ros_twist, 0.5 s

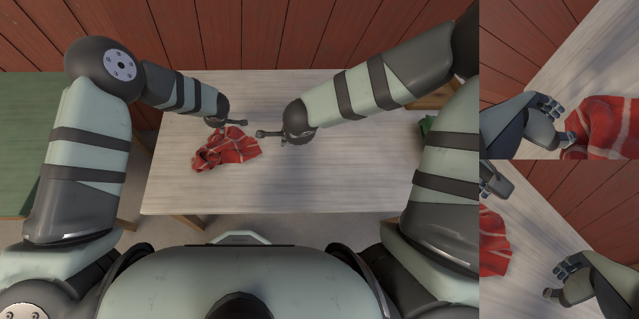R 461 -147 911, 0 0 -100, 96 -29 0, 26, tips 12 20 105, 18 59 105, 3 59 105, -10 59 102. L 566 73 841, 0 0 -100, -98 -19 0, 36, tips 12 -15 104, 18 -64 105, 3 -64 105, -10 -64 102. Base. Head 0 62. Camera 119 0 1412, 47 0 -88, 0 -100 0

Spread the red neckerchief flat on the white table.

right_twist: {linear: {x: 0.000, y: 0.000, z: 0.000}, angular: {x: 0.00, y: 0.00, z: 0.00}}
right_gripper: {position: 0.026}
right_thumb: {thumb_x: 0.000, thumb_y: 0.000, thumb_z: 0.000}
right_index: {index_x: 0.000, index_y: 0.000, index_z: 0.000}
right_middle: {middle_x: 0.000, middle_y: 0.000, middle_z: 0.000}
right_ring: {ring_x: 0.000, ring_y: 0.000, ring_z: 0.000}
left_twist: {linear: {x: 0.000, y: 0.001, z: -0.031}, angular: {x: 0.00, y: -0.02, z: -0.02}}
left_gripper: {position: 0.036}
left_thumb: {thumb_x: 0.000, thumb_y: 0.000, thumb_z: 0.000}
left_index: {index_x: 0.000, index_y: 0.000, index_z: 0.000}
left_middle: {middle_x: 0.000, middle_y: 0.000, middle_z: 0.000}
left_ring: {ring_x: 0.000, ring_y: 0.000, ring_z: 0.000}
cmd_vel: {linear: {x: 0.000, y: 0.000}, angular: {z: 0.000}}
head: {pan: 0.00, tilt: 0.00}
